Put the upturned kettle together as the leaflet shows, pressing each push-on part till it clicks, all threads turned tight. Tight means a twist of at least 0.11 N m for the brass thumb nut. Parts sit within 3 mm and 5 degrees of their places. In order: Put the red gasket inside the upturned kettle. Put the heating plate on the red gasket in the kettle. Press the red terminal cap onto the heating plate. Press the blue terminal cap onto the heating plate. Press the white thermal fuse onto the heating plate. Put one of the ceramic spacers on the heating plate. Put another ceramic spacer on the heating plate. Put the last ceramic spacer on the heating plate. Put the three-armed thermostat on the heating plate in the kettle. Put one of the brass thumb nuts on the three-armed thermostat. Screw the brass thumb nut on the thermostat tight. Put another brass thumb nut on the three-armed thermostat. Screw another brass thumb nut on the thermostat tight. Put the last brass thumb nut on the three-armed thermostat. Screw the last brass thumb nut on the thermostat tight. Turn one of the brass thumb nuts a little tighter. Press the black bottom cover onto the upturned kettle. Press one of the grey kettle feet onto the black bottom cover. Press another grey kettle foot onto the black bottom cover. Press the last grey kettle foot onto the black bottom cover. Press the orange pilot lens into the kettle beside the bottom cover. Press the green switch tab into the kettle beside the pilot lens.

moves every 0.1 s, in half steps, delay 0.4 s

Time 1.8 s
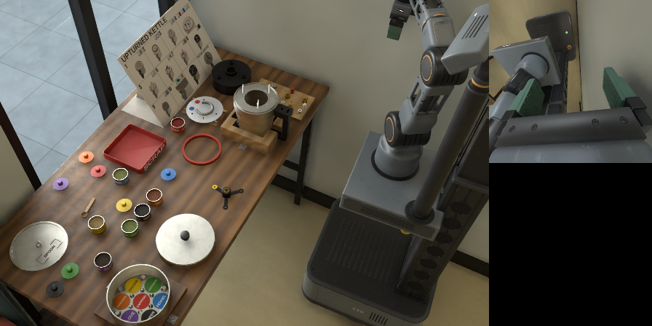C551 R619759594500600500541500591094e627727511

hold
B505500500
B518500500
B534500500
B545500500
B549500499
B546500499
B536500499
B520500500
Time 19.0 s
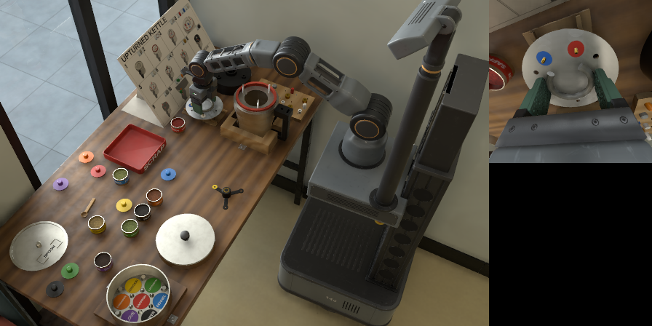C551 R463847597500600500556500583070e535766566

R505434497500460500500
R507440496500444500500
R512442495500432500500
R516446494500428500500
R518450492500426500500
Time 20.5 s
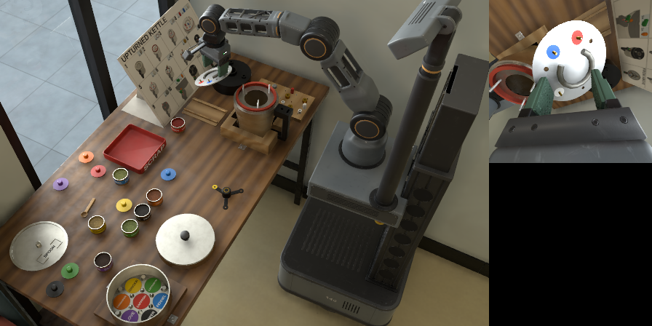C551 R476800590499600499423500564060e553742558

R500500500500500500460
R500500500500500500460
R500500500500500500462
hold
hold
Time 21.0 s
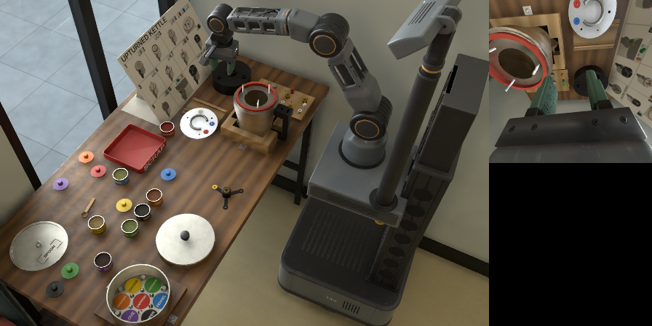C551 R481798588500600498407500536043e559738556

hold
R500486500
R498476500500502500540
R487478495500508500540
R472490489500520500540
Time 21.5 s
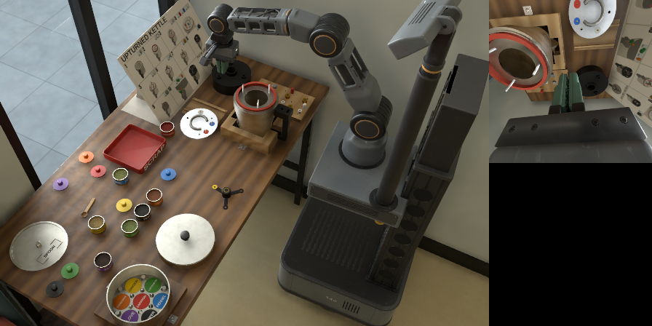C551 R481798588499600499407500536000e559737556

R454506485501542502540
R445518481503562505540
R447528481505572505540
R454534485505574503540
R462538489503574503540
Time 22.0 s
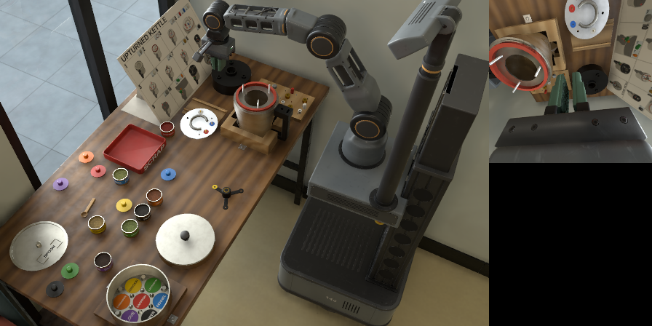C551 R477794586499600499412500547014e557739556

R467544490503574503534
R473548491506576501500
R479550493506576501500
R483554494506576501500
R488558497506574499500
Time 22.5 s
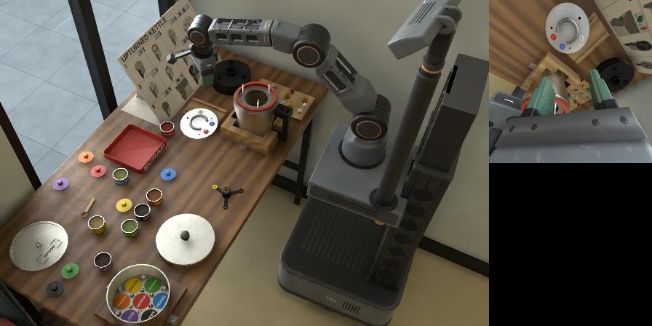C551 R464803582497600505461494592059e547746555

R490560498504566499500
R495558497504556499500
R499564498502534499500
R500572500500514500500
R500584502
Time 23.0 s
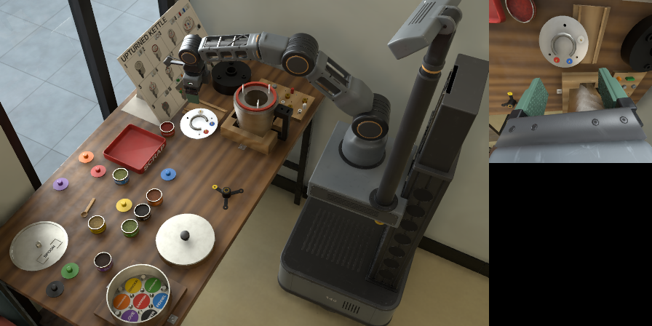C551 R459818580503599511531489595080e540754554

R500586500
R500568500
R500542500
R502520500
hold
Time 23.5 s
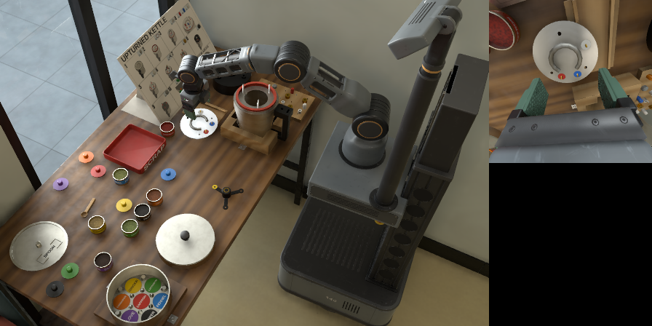C551 R459838580506599511551487585080e534761555

hold
hold
R498514500
R498528500
R498532500
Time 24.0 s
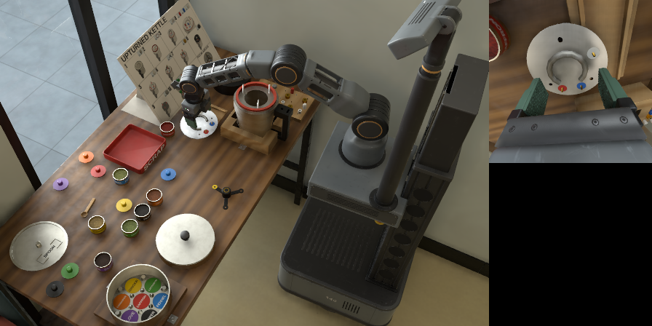C551 R459847580506599511550487586080e532765555

R500528500
R500520500
R500514500
hold
hold
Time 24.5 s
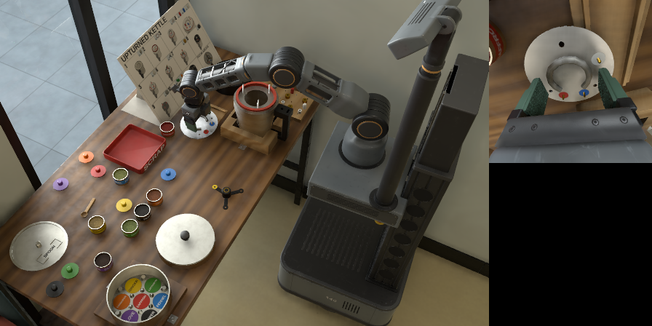C551 R458852580506599511550487586080e531767556

R502500500500500500460
R502500500500500500460
R500500500500500500460
hold
R500500500500500500460
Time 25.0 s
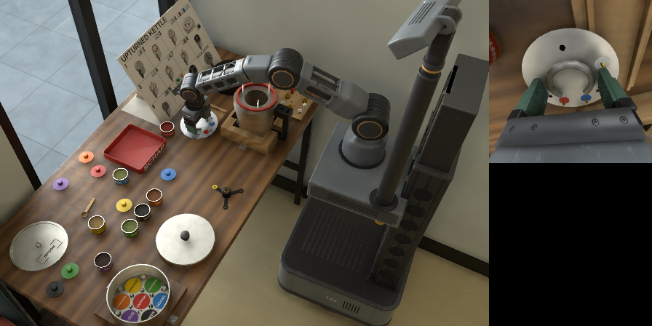C551 R458855580506599511550487586080e530769556

R500500500500500500490
R500500500500500500490
R500500500500500500490
hold
hold
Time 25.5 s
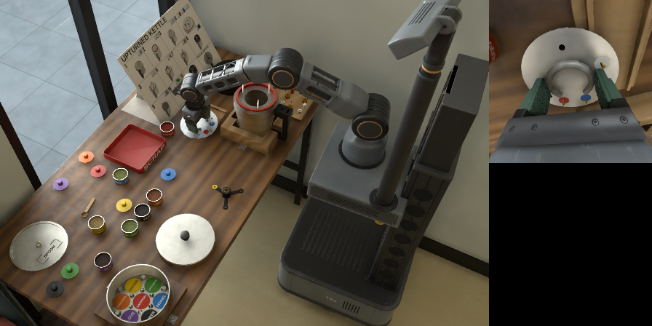C551 R458855580506599511550487586071e530769556

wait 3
R500480500
R500456500
R500426500
R500404500
R500394500
R502394499
R506394499498500500500
R513394499496500501500
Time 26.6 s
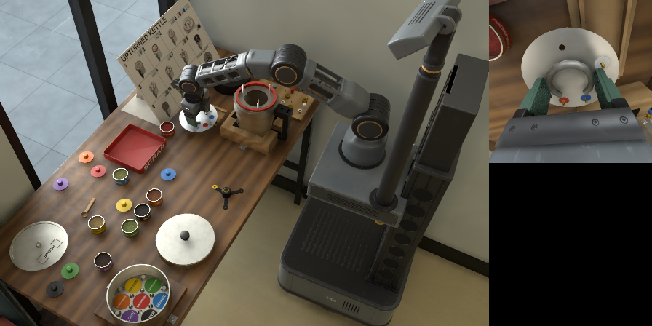C551 R458843580506599511550488586071e532765555

R527400498496498501500
R543406494496498501500
R563420493495498503500
R580438493495498503500
R595462492493498502500
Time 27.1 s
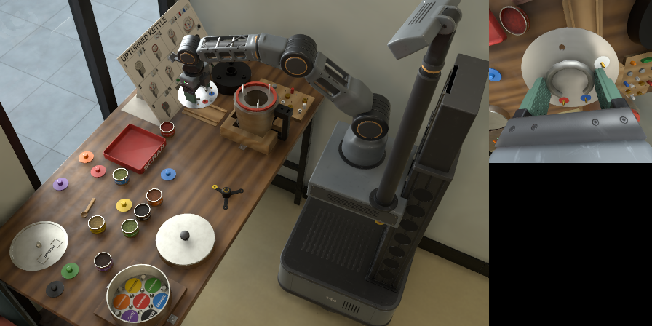C551 R460814580505599509550490586071e539755554

R601482490494498501500
R606500489494498501500
R603514490496496501500
R597526491496498501500
R584532492496498501500
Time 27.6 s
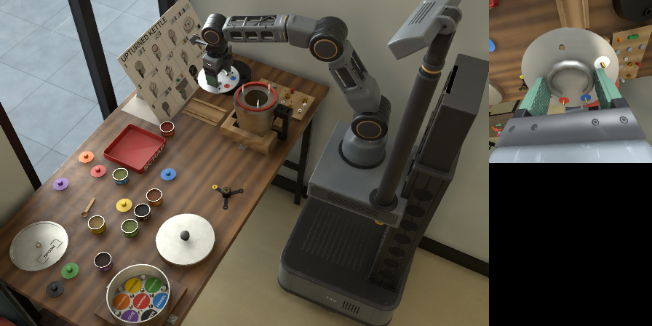C551 R481797578502600504548495587071e558737551

R559528494
R533522498
R513512499
hold
hold
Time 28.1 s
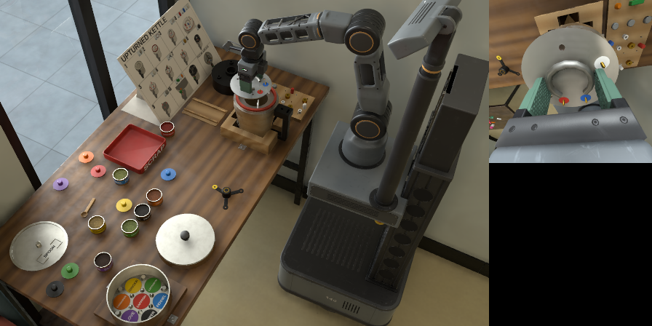C551 R506802575500600500546500589071e581727546

R500502500500502500500
R502506500
R502506500
R500506500
R500508500
R500510500
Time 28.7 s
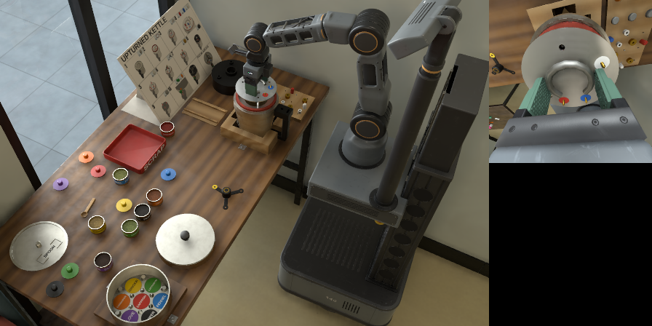C551 R509805575501600500547500588071e584726545

R500506500500500502500
hold
hold
R500512500
R500524500
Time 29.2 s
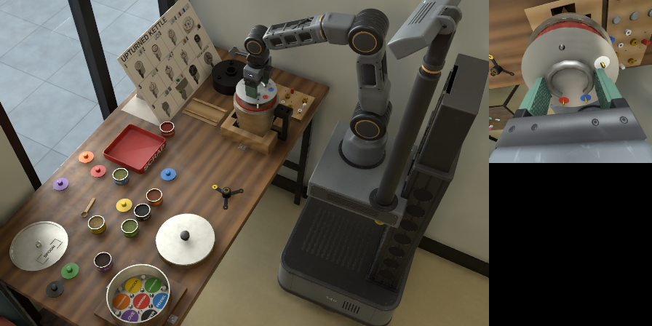C551 R509807575501600500547500588071e583726546

R500526500
R500520500
R500512500
R500508500500500500510
R500504500500500500507
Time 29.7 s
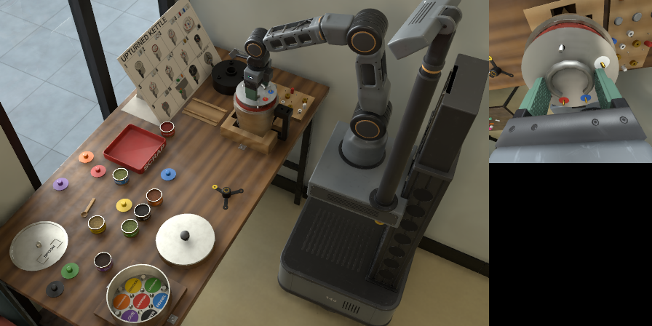C551 R509810575500600500547500588071e582727546

hold
hold
hold
hold
hold
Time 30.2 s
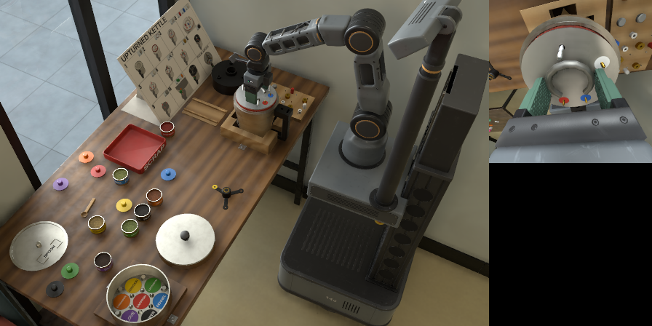C551 R509814575500600500547500588073e581727547

hold
R500482500
R500460500
R500436498
R498426500
R486442499
R467466498502500500484
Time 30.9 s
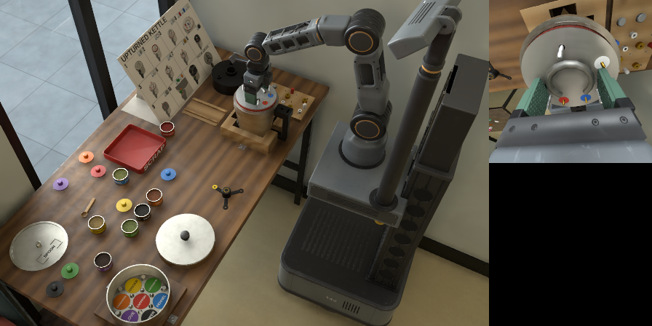C551 R509812575500600500547500588078e582727546

R439490498503498503500
R415506496502498507500
R401518494504498509500
R396526495506496510500
R396532495505496512500
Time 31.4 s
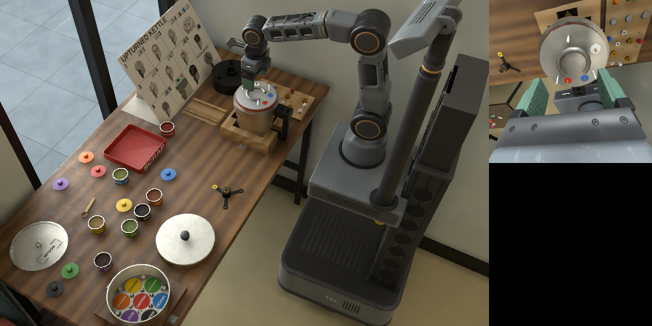C551 R506797574500600501547500588078e584726545

R398538496505496514500
R401540494505496514500
R401544494505496514500
R404550495507496514500
R406554496507496514500
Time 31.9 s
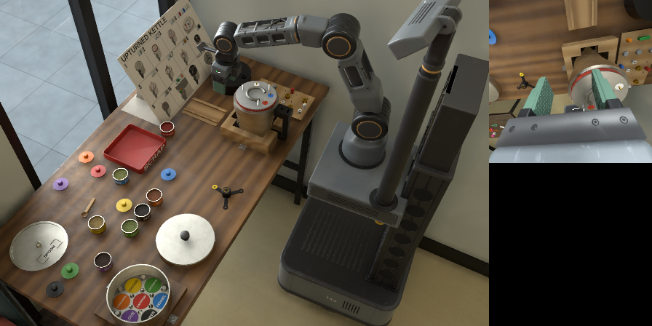C551 R480802573492600504544499590062e564734549

R408558496505496514500
R414566498505496514500
R420572497505496512500
R429578495505496512500
R443584498503496511500
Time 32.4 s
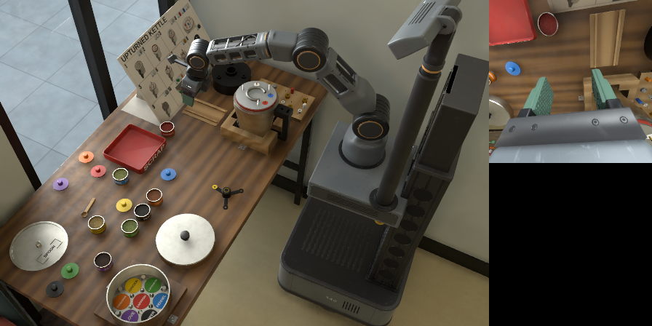C551 R453815571481598509541500591062e544748550

R461580501502498509500
R477562501
R492540500501500502500
R498518500
hold
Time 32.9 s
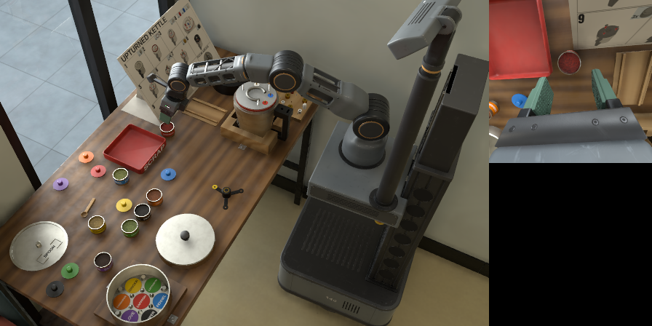C551 R433835570471595512538500593062e530768551

hold
hold
R501514502500500500495
R503528503
R503534503
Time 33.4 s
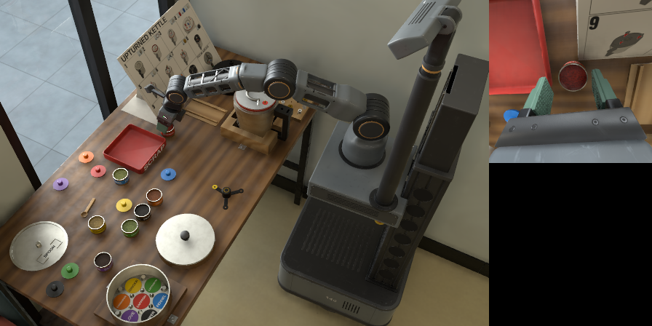C551 R430845570469594513538500593062e527775551

R503528503501500502500
R502524500
R500520500
R500516500
R500508500
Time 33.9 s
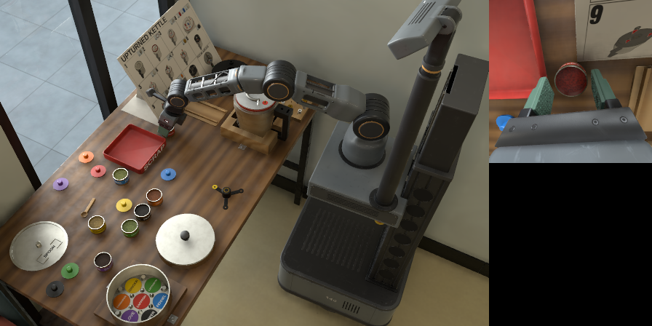C551 R431851570469594513538500593057e526776551

R500502500
R500500500500500500486
hold
hold
hold
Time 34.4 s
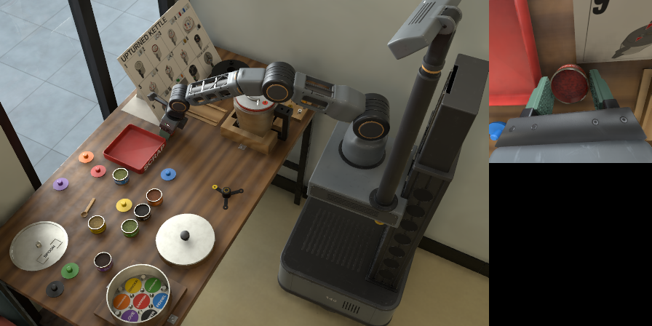C551 R431855571468594514538500593057e526778551

R500500500
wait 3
R504496501498498500500
R507490504499494498500
R509490504500486498500
R511496505500478500500
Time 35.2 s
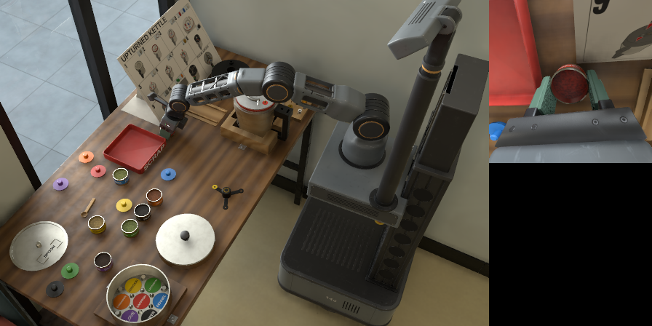C551 R431855571468594514538500593049e526778551

R513498507500470502500
R514498510500466500500
R517500508500464500500
R518500509500466500500
R518500509500466500500
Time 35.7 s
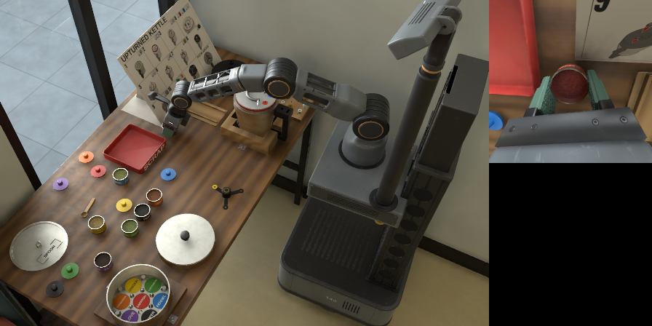C551 R433853571467594509525500597049e527775552

R517498508500464500500
R515500508500464500500
R513500507500464500500
R511500505500466498500
R509500504500466498500
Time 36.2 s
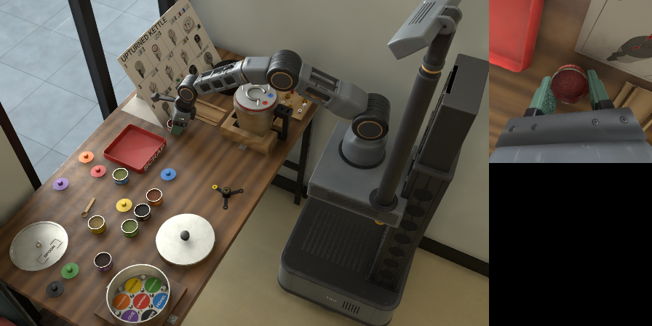C551 R438853574466594497492500600049e529770556

R505500503500464500500
R503500503500464500500
R501500502500466500500
R500502500500466500500
R498506500500468500500
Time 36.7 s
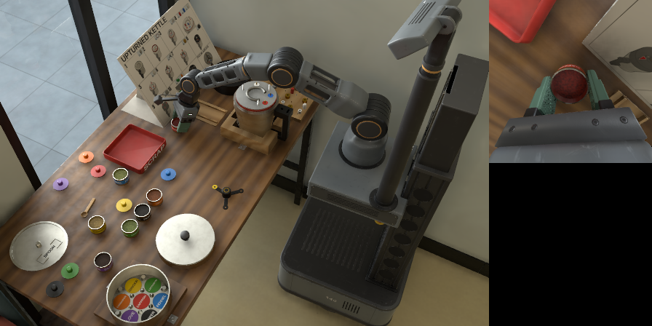C551 R441853575469594486459500591049e530770559

R500506500500472500500
R500506500500478500500
R500502500500486500500
R500502500500494500500
R500502500500498500510
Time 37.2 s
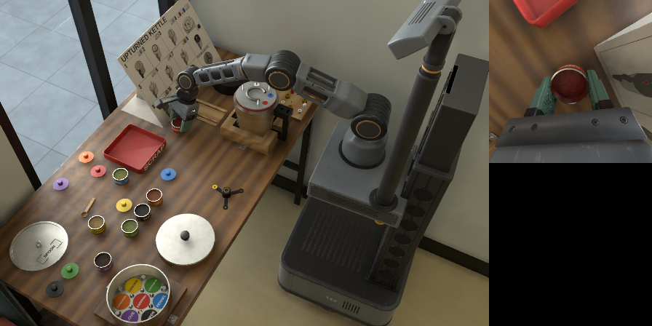C551 R441854576475594477432500574049e529775562

R500502500500500500509
hold
hold
hold
hold
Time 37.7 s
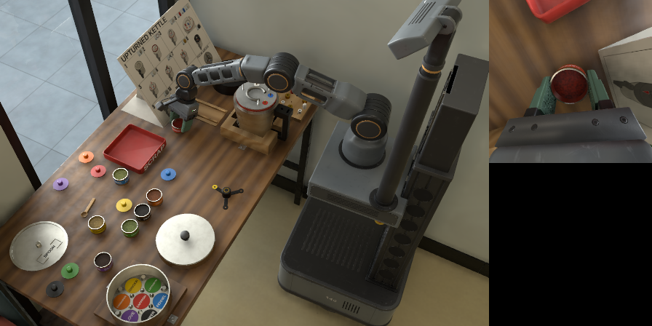C551 R441855576477594475426500567049e528778563

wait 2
R500478500
R502452500
R506424501
R511404505500498498466
R526396512
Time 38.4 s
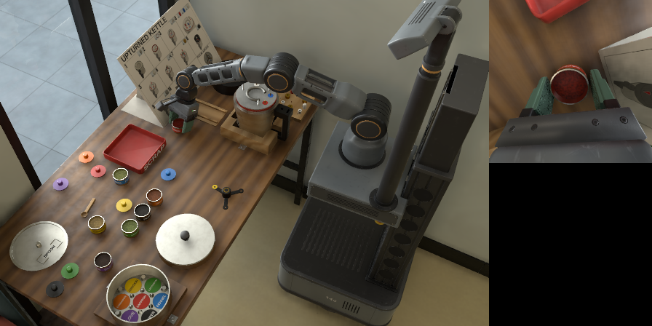C551 R441855576477594475426500567058e528778563

R541402518503496497500
R556412522505496495500
R568418527505496495500
R579428531506494493500
R584438535506494493500
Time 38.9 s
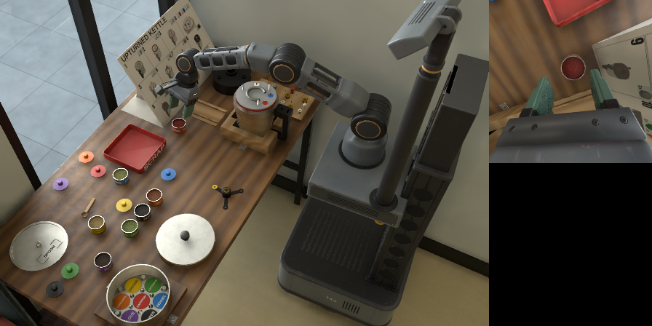C551 R444834577478594475425500567058e533767562

R590446536506494493500
R593452539506494493500
R597462542508494494500
R599470541508494494500
R601478541508494494500
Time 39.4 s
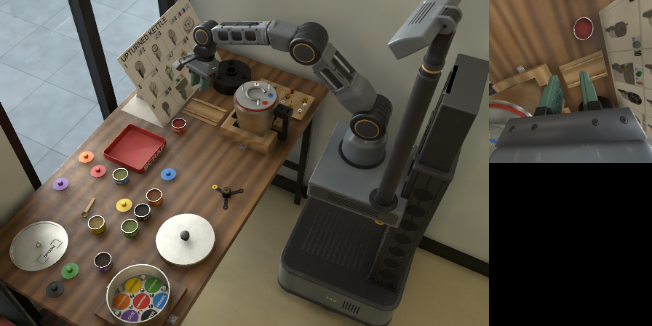C551 R463812585483596480423500563025e548748562

R603486543508494494500
R602494545506494493500
R603502543506494493500
R603512543508494494500
R601522543508494494500
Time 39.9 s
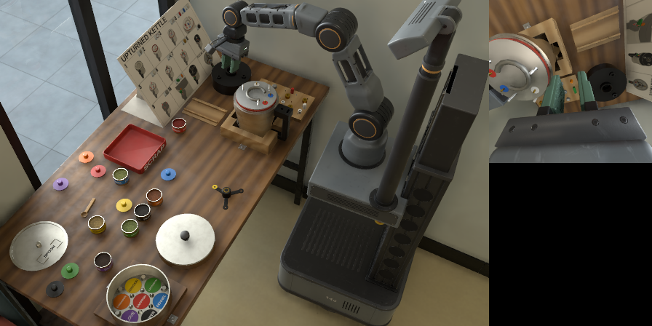C551 R489802596489598485419499559024e566735560

R597536542508494494500
R593548541507494496500
R586562537507494496500
R576574533507494496500
R561588527507496496500
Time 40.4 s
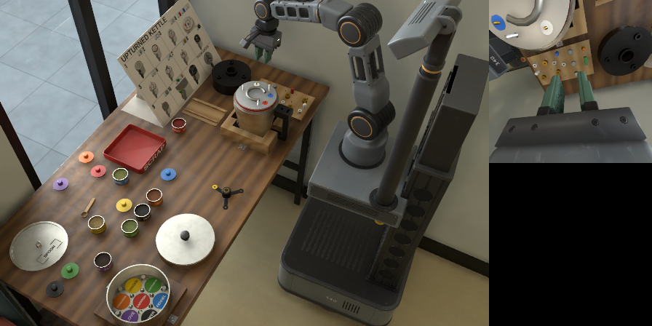C551 R517803608494599491416500555024e580729557

R548596522507496496500
R534598514505496495500
R518590509
R509568504502498499500
R504544501
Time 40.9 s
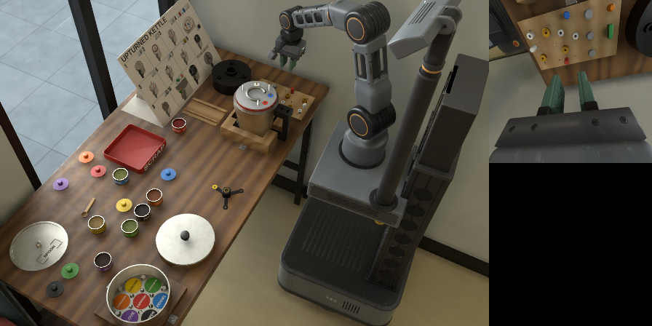C551 R539821617498600497414500550024e584729559

R500520500
hold
R500500500
hold
R500502500
